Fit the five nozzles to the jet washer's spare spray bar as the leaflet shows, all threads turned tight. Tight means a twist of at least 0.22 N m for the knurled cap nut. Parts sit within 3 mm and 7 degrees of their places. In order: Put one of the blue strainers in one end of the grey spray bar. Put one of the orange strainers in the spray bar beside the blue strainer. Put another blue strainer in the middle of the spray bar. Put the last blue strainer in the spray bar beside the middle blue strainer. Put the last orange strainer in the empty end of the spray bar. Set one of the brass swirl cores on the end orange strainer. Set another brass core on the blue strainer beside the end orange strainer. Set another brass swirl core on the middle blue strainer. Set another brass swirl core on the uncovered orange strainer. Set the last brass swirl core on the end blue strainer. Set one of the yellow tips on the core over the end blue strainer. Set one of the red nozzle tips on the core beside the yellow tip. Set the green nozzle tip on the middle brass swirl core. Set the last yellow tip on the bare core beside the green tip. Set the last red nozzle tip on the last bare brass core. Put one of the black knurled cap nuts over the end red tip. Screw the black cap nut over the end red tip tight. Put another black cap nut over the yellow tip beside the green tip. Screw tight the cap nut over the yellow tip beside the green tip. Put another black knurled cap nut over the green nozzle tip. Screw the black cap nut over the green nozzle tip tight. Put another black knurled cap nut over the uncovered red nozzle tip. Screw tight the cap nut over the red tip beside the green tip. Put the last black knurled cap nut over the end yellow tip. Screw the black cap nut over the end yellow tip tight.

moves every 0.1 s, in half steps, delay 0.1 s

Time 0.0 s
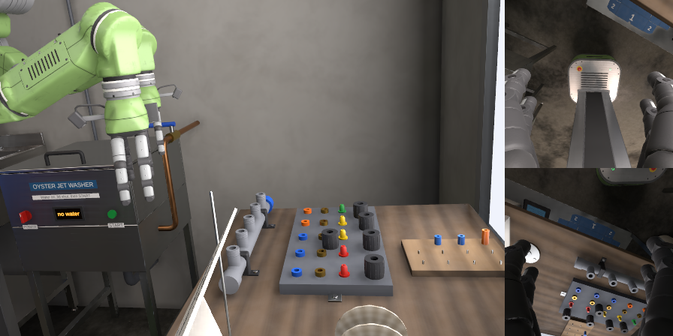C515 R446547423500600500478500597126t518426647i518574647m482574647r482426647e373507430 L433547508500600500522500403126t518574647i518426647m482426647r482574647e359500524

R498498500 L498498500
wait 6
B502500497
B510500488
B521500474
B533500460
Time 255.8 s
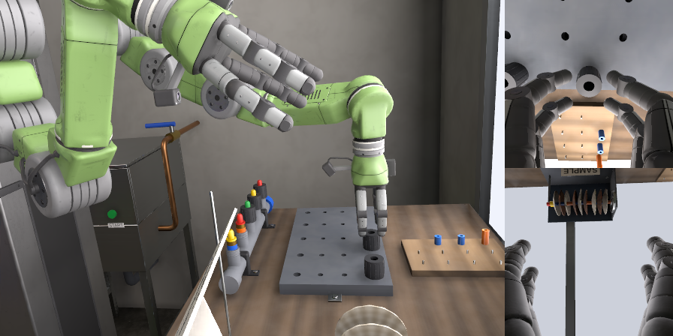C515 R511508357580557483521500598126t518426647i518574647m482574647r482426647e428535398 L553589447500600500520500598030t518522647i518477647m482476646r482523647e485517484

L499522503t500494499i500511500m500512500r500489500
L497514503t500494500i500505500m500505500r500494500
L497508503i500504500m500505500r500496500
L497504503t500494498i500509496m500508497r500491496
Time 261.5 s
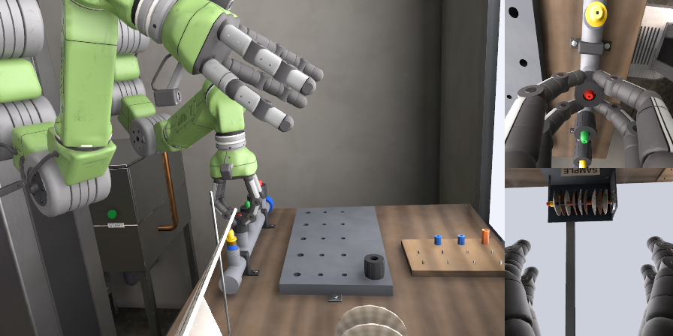C515 R511508357580557483521500598126t518426647i518574647m482574647r482426647e427535398 L486579452500600500401500514007t519512646i518489645m482489645r482512646e435540505

L499502503500508500500
L499502503500546500500
L499502503500588500500
L499502503500610500500
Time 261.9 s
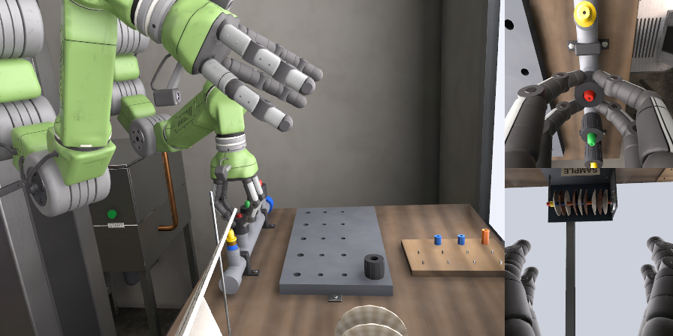C515 R511508357580557483521500598126t518426647i518574647m482574647r482426647e427535398 L486579451500600500411500545007t519511645i518489645m482489645r482512646e435539505

L499502503500614500500
L499502503500614500500
Re502500499 L499502503500614500500e495476504
L499502503500616500500i500513495m500511496r500486495
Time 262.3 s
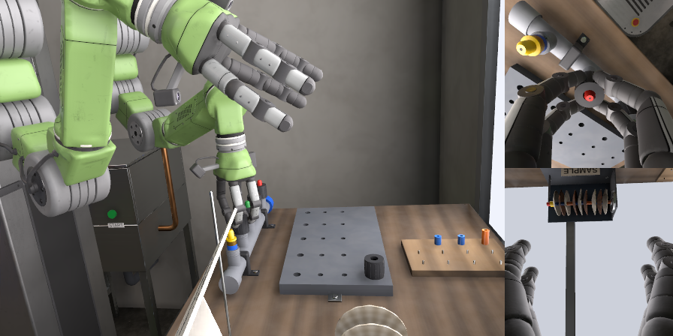C515 R511509357580557483521500598126t518426647i518574647m482574647r482426647e428535398 L486579451500600500463500593007t519511645i518489645m482489645r482512646e434536505

L499502503500616500500
L499502503500614500500
L499502503500614500500
L499502503500614500500
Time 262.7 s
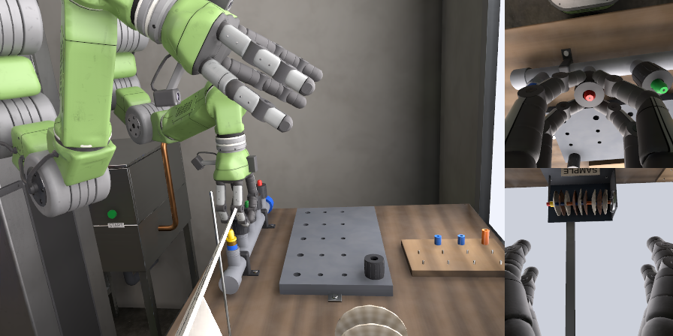C515 R511508357580557483521500598126t518426647i518574647m482574647r482426647e428535398 L486579451500600500553500585007t519511645i518488646m482489645r482512646e434531506

L499502503500614500500t499493497i500512495m500511496r500488495
L499502503500614500500i500511495m500510496
L497502503500614500500t499494497e498498501
L499502503500614500500t499494498i500511496
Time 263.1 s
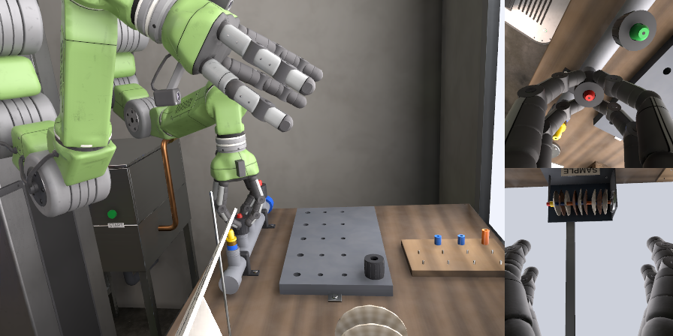C515 R511508357580557483521500598126t518426647i518574647m482574647r482426647e428535398 L486579452500600500598500517007t519511645i518488646m482488646r482512646e433528507

L499502503500614500500e500500500
L497502503500614500500
Re498500501 L497502503500614500500e500504500
L499504503500614500500
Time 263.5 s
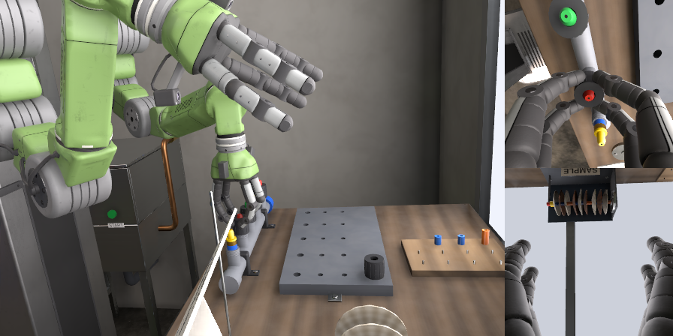C515 R511508357580557483521500598126t518426647i518574647m482574647r482426647e428535398 L486579452500600500579500439007t519511646i518488646m482488646r482512646e433528507

Re498500501 L499504503500614500500m500509497r500489496e500504500
L500502504500614500500t500495498i500510496r500490496
L499502503500614500500
L499504503500614500500i500509496m500508497r500490496
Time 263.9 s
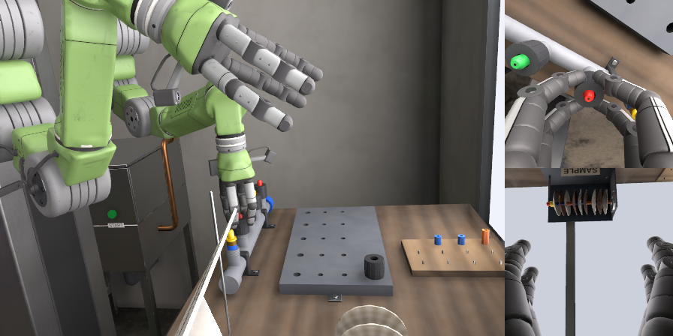C515 R511508357580557483521500598126t518426647i518574647m482574647r482426647e428535398 L486580452500600500507500400007t519511646i518488646m482488646r482512646e433526507

L499502503500614500500
L499502503500614500500t499496498i500509497r500491497
L499504503500606500500
L499502503500568500500
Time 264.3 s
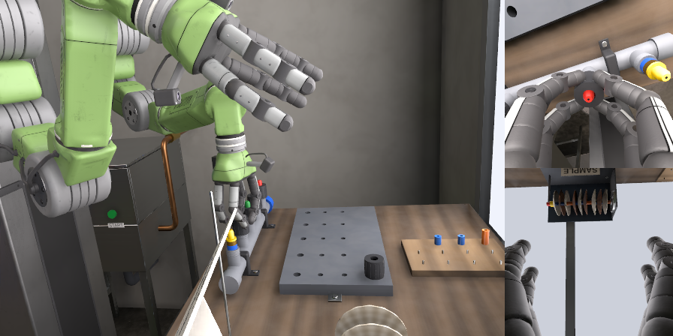C515 R511508357580557483521500598126t518426647i518574647m482574647r482426647e428535398 L486580452500600500440500420007t519511646i518488646m482488646r482512646e433524507

Lt499494498i500510496m500509496r500489496
Li500511495m500510496r500488495
hold
L499502503i500511496
Lt499498499i500506498m500505498r500493497e500508500
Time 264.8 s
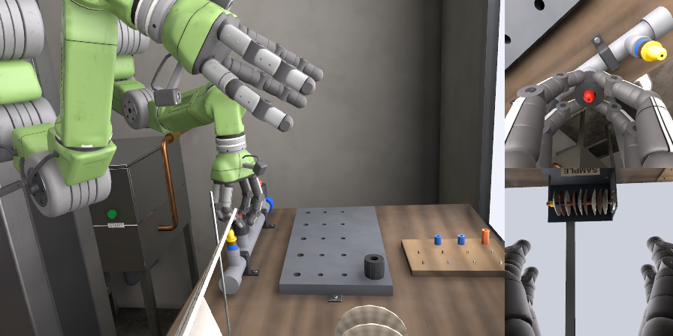C515 R511508357580557483521500598126t518426647i518574647m482574647r482426647e428535398 L486580452500600500425500434007t519512646i518489646m482489645r482512646e433522507

Lt499505500i500496500m500496500r500503499
Lt499510501i500490501m500490501r500509501
L499502503500498500500t500510501i500490501m500490501r500509501
L499500503500488500500t500508501i500490501m500491501r500509501
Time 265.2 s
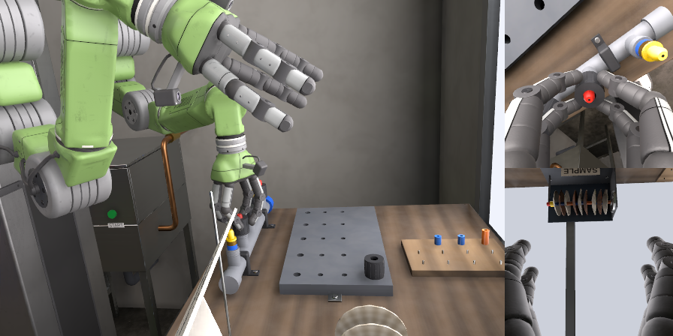C515 R511509357580557483521500598126t518426647i518574647m482574647r482426647e428535398 L486580452500600501425500434023t518520647i518481646m482481646r482519646e433523507

L498498501500472500500t500502500i500496500m500496500r500504500
L498498501500436500500i500499500m500499500r500501500
L498500501500402500500i500501500
L499498503499386498500t500499500r500499500
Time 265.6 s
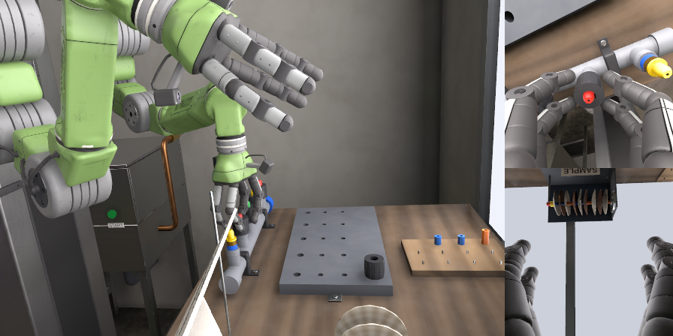C515 R511508357580557483521500598126t518426647i518574647m482574647r482426647e428535398 L486580452500600501460500408029t518523647i518477647m482477646r482523647e433526507

L499498503499382498500
L499500503500382500500
L498500501500382500500
L498498501500382500500
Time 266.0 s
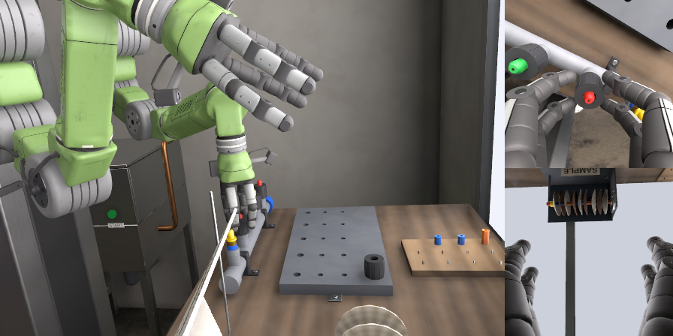C515 R511508357580557483521500598126t518426647i518574647m482574647r482426647e428535398 L486580452500600500544500410028t518522647i518478647m482478646r482522647e433530506

L499500503500382500500
L499500503500382500500
L499500503500382500500
L498498501500382500500
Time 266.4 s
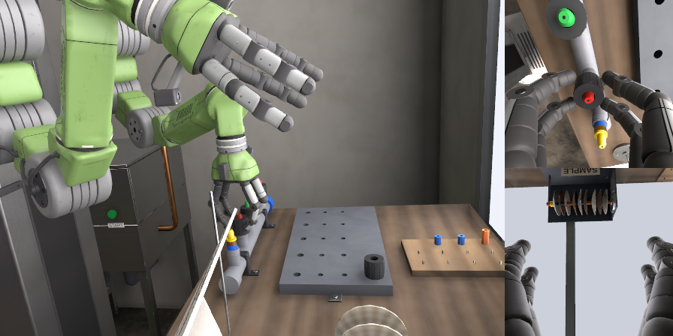C515 R511508357580557483521500598126t518426647i518574647m482574647r482426647e428535398 L486580452500600500594500466028t518522647i518478647m482478646r482522647e434534506

L498498501500384500500
L498500501500384500500
L499500503500382500500
L499500503500382500500e503506497
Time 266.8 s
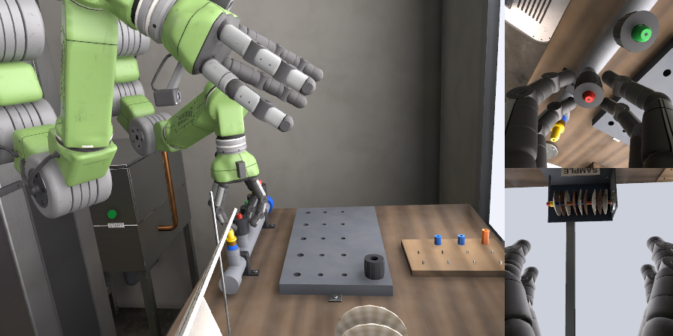C515 R511508357580557483521500598126t518426647i518574647m482574647r482426647e428535398 L486580452500600500581500558028t518522647i518478647m482478646r482522647e435540505

L499498503500384500500
L498498501500382500500e504502499
L499500503500382500500e502502499
L499498503500382500500e502498499
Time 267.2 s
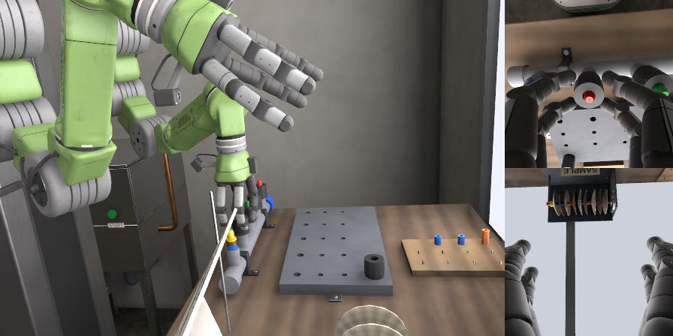C515 R511508357580557483521500598126t518426647i518574647m482574647r482426647e428535398 L486580452500600500509500600028t518522647i518478647m482478646r482522647e435540505

L499500503500382500500e500500500
L499500503499382498500e500500500
L499500503499390498500e500502500
L498498501498430501500
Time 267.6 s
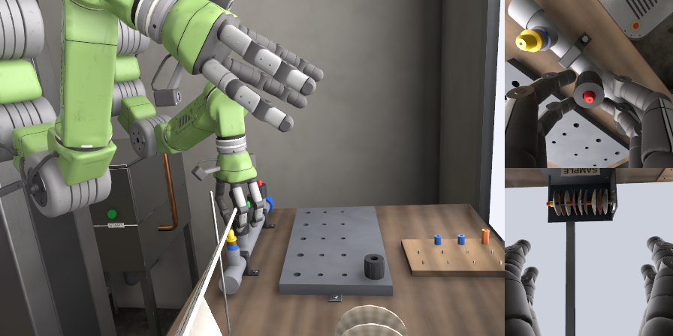C515 R511509357580557483521500598126t518426647i518574647m482574647r482426647e428535398 L486580452500600500431500573028t518522647i518478647m482478646r482522647e435540505

L498498501498474501500
L499498503
hold
Lt500497500i500503500m500502500r500497500
Lt500495500i500508500m500508500r500495500
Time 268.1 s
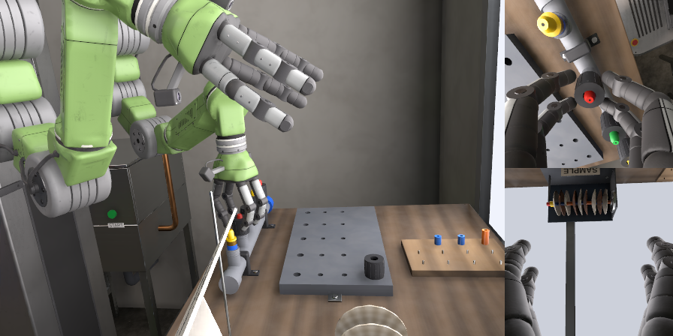C515 R511508357580557483521500598126t518426647i518574647m482574647r482426647e428535398 L486580452500600500423500564028t518522647i518478647m482478646r482522647e435541505

L497500503t500495500i500505500m500510500
Lt500495500i500505500m500505500r500495500
Lt500495500i500505500m500504500r500495500
Lr500495500
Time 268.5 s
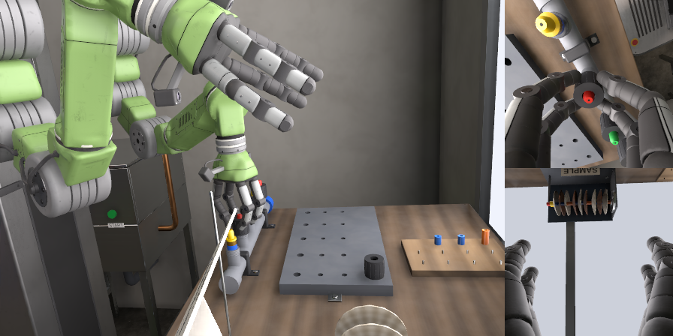C515 R511508357580557483521500598126t518426647i518574647m482574647r482426647e428535398 L486580452500600500423500564015t518515647i518484647m482485647r482516647e435541505

L499498503500508500500t500494497i500510496m500510496r500491496
L499500503500546500500t500490495i500516492m500517492r500485493
L499500503500588500500t500491496i500515493m500514494r500488494
L499498503500608500500i500515493
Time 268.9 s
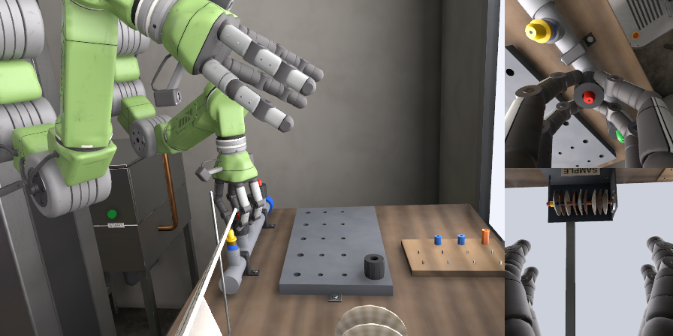C515 R511509357580557483521500598126t518426647i518574647m482574647r482426647e428535398 L486580452500600500448500585009t519512645i518487646m482489645r482512645e435539505

L497496503500612500500t499490496i500517493m500514494r500487495
L497496503499614498500t499489495i500519491m500517492r500485493
L497498503499614498500
L497498503500614500500t499490496i500518492m500516493r500487494
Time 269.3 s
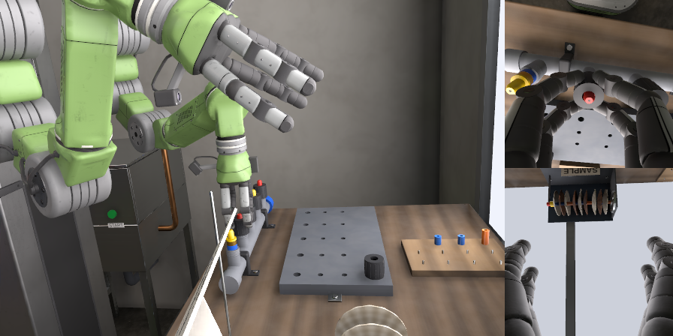C515 R511509357580557483521500598126t518426647i518574647m482574647r482426647e428535398 L486581452500600500528500596008t519511645i518487646m482489645r482511645e434536506

L497498503500614500500t499491496i500517492
L497498503500612500500
L497496503500612500500m500514494r500488495
L499498503500614500500i500516493
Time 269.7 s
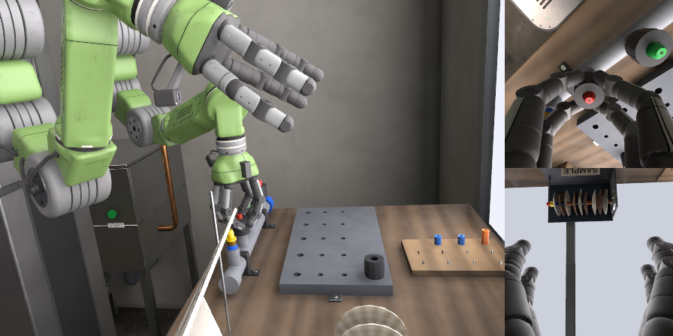C515 R511509357580557483521500598126t518426647i518574647m482574647r482426647e428535398 L486581451500600500585500553008t519511645i518487645m482490645r482511645e433533506

L500498504500614500500t499491496
L500496504500614500500
L499498503500612500500e500490500
L500498504500612500500e500498500
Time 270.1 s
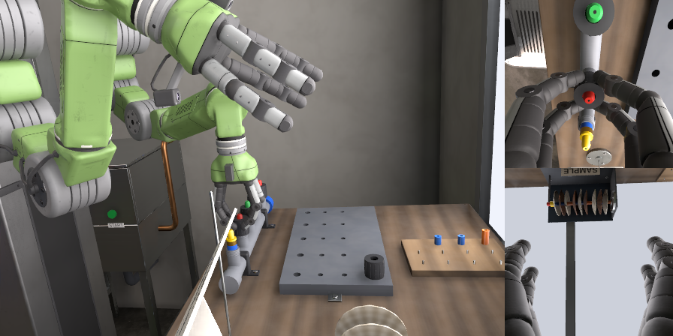C515 R511509357580557483521500598126t518426647i518574647m482574647r482426647e428535398 L486581451499600500593501463008t519512645i518487645m482490645r482511645e433529506

L500498504499614498500
Re498500501 L499498503499614498500e500502500
L499498503500614500500t499492496i501515493m501513494r501489495
Re498500501 L499498503500614500500e502500499
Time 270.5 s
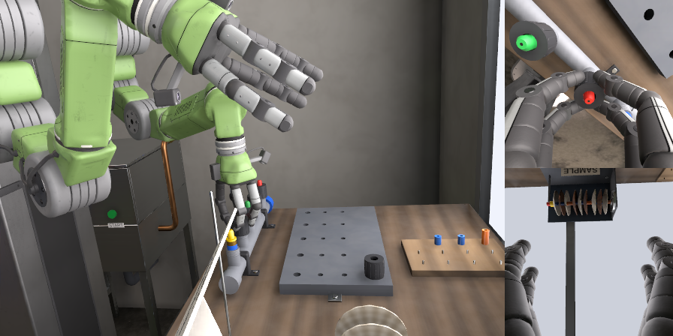C515 R511508357580557483521500598126t518426647i518574647m482574647r482426647e428535398 L486581452500600500545500411008t519512645i518488645m482490645r482511645e433529507

L499498503500612500500e502502499
L499498503500612500500t499490496i501516493m501514494r501487495
L499498503500614500500t499489495i501517492m501515493r501485494
L499498503500614500500i501517492
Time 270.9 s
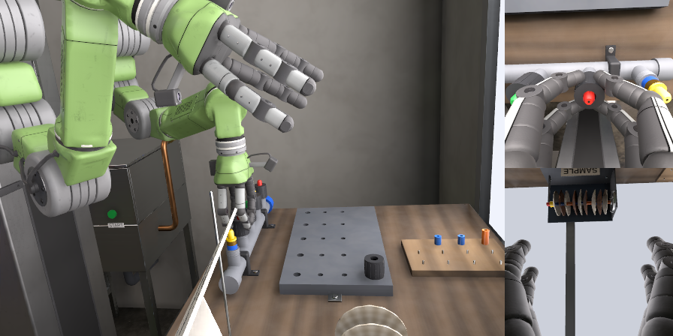C515 R511509357580557483521500598126t518426647i518574647m482574647r482426647e428535398 L486581452500600501455501411008t519512645i518488645m482490645r482512645e433528507

L499498503500614500500i501517492m501515493
L499498503500614500500i501517492m501515493r501486494
L498498501498606501500
L498498501498566501500
